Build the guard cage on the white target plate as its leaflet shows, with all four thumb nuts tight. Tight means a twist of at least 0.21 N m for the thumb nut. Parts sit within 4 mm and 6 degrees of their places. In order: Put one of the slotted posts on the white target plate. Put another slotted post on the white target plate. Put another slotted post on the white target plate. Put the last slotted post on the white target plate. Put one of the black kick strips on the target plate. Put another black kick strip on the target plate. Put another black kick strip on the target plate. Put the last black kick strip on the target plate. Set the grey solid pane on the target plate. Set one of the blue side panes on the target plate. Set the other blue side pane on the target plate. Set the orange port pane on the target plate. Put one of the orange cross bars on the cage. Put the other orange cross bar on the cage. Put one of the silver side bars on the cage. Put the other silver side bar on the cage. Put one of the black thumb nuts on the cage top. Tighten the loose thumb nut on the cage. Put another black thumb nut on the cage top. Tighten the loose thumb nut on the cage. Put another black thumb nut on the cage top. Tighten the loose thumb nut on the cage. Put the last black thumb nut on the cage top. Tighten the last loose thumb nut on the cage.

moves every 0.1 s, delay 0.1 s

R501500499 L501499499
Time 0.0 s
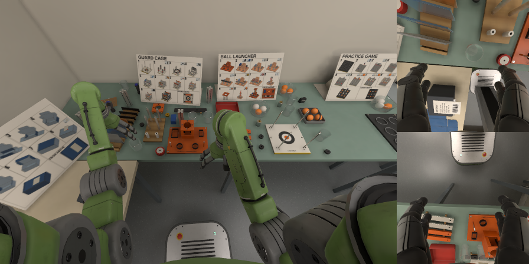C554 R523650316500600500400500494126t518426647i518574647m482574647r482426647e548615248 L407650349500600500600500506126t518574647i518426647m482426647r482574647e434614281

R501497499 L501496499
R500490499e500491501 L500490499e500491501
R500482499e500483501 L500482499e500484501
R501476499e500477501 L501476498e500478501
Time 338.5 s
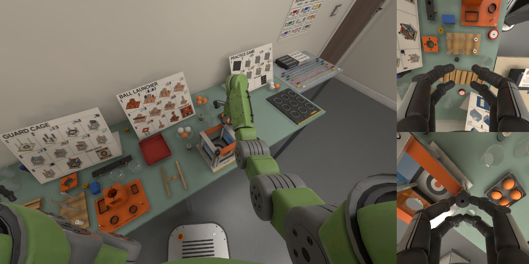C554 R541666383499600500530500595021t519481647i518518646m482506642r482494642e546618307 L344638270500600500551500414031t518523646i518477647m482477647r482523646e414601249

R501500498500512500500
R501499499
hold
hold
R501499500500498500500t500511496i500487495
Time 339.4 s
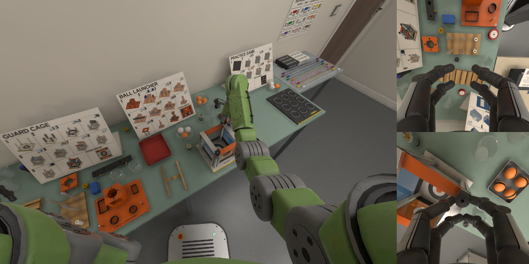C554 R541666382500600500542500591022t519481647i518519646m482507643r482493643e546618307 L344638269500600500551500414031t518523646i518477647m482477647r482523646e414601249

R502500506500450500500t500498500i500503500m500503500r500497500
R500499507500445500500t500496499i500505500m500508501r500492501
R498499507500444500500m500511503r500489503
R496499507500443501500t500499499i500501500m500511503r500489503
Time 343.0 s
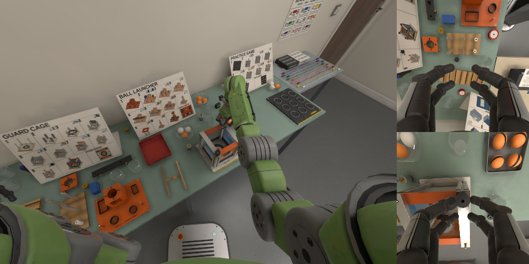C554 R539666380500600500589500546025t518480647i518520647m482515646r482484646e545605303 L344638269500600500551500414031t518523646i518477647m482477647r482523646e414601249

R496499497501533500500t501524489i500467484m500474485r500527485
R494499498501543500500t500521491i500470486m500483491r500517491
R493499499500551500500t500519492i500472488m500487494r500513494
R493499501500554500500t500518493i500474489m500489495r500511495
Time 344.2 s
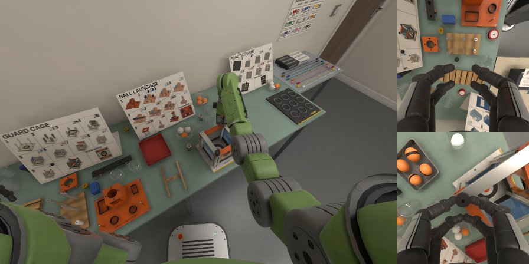C554 R532666385501600499484499401020t519482647i518519647m482506643r482494643e542610308 L344638269500600500551500414031t518523646i518477647m482477647r482523646e414601249

R505499506501555500500t500511496i500484494r500503499
R506499506501555500500t500510496m500498499r500502499
R507500505500556500500i500485495
R509499503500556501500
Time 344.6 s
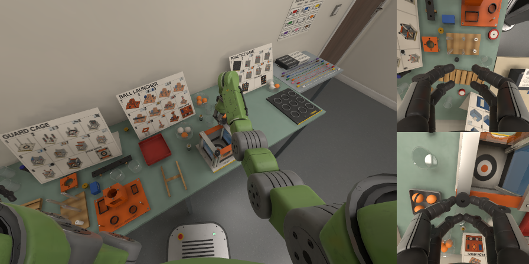C554 R534666388501600499416500446021t518482647i518519647m482507643r482494643e542610311 L344638269500600500551500414031t518523646i518477647m482477647r482523646e413601249

R509499501501555501500
R509500499501555500500t500512496i501484495m500497499r500503499
R509500498500555500500
R509499496500555500500i501484494m500496498r500504498
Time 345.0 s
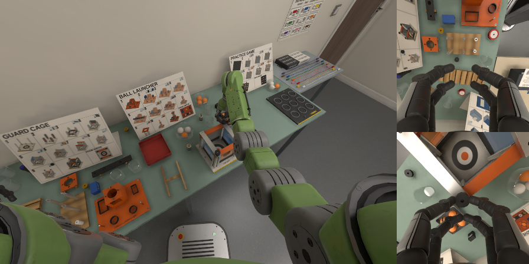C554 R538666388500600500403500525021t518481647i518518647m482507643r482494643e544611312 L344638269500600500551500414031t518523646i518477647m482477647r482523646e413601249

R508500494500555500500i501485494
R507500493500555500500i501486495m500497499r500503499
R506500492500555500500e503504494 Le500501501
R504500491500555500500
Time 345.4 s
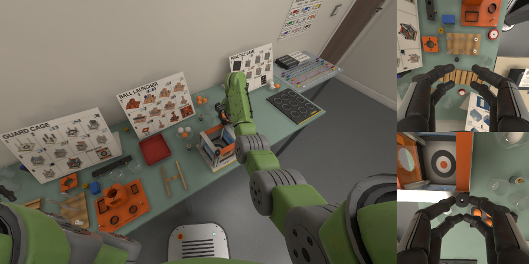C554 R541666386500600500453500588021t518481647i518518647m482507643r482494643e546614310 L344638269500600500551500414031t518523646i518477647m482477647r482523646e414601249

R502500490500555500500t500512496i501487495m500498499r500502499
R501500490500555500500i501487495
R499500491500551500500t500511496i501487495
R499500495500532500500i501487495m500499499r500501499
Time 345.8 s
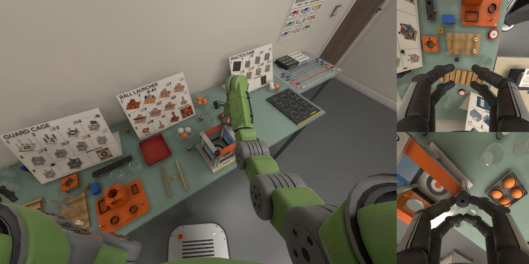C554 R541667383499600500524500597021t518482647i518518647m482507643r482494643e546618307 L344639269500600500551500414031t518523646i518477647m482477647r482523646e413602249

R500500498500512500500i501487495
Ri501487495
R501499499i501486495m500497499r500502499
Rt500512496i501485495r500503499
Ri501484495m500496499r500504499
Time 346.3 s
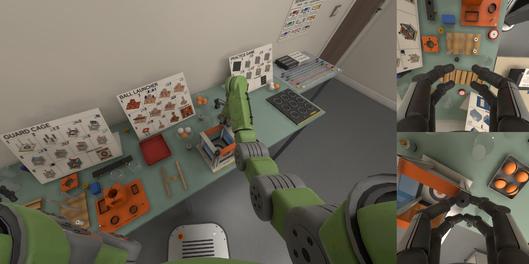C554 R541667382500600500551500586021t518482647i518518647m482507643r482493643e546620306 L344639269500600500551500414031t518523646i518477647m482477647r482523646e413602249

Rt500509497i501488496m500497499r500503499
R501500499500498500500t500503499i500496499m500499500r500501500
R502500500500495500500t500499500i500501500m500501500r500499500
R502500501500487500500t500499500i500501500m500502500r500498500
R502500503500476500500t500498500i500502500m500502500r500498500
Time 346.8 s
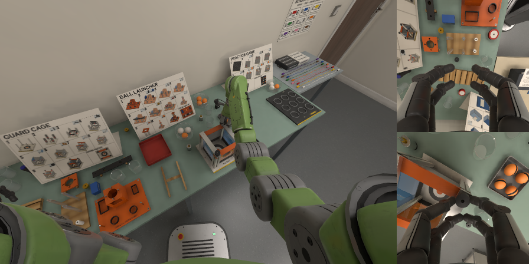C554 R541667382500600500548500587022t518481647i518519647m482507643r482493643e546619306 L344639269500600500551500414031t518523646i518477647m482477647r482523646e414602249

R503499505500461500500t500498500i500502500m500503500r500497500
R502499507500450500500t500495500i500505500m500508501r500492501
R501499507500445501500t500496499m500511502r500489502
R498499507500443501500i500501499m500511502r500489502
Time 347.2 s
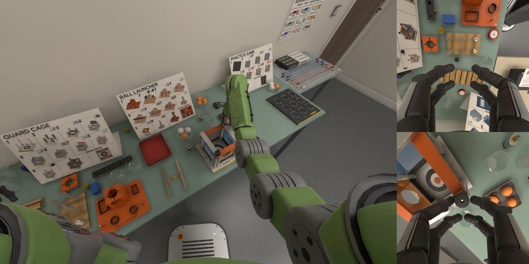C554 R541667384500600500505500600028t518478647i518521647m482510643r482491643e546617308 L344639269500600500551500414031t518523646i518477647m482477647r482523646e414602249

R497498507501443500500t500501499m500508502r500492502
R495499505501443500500r500495502
R494499504500443500500r500497501
R493499502500443500500
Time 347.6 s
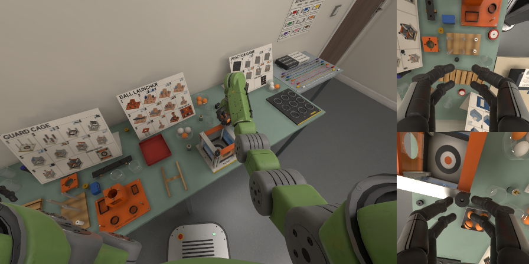C554 R540667387500600500428500569032t518475646i518523646m482521646r482479646e545613311 L344639269500600500551500414031t518523646i518477647m482477647r482523646e413602249

R492499500500443500500
R492500498500443500500
R492499497500443500500m500501500
R493500495500443500500
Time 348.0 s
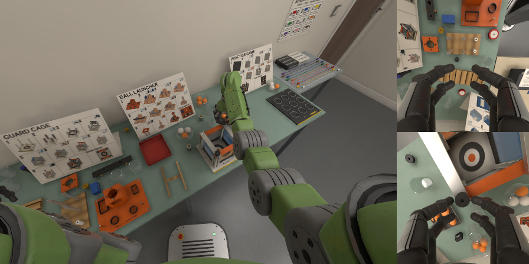C554 R536667388500600499402500480031t518476646i518523646m482522646r482477646e543610312 L344639269500600500551500414031t518523646i518477647m482477647r482523646e414602248

R495499493500443501500
R496499491500443501500
R497499491500444500500
R499500490500443500500
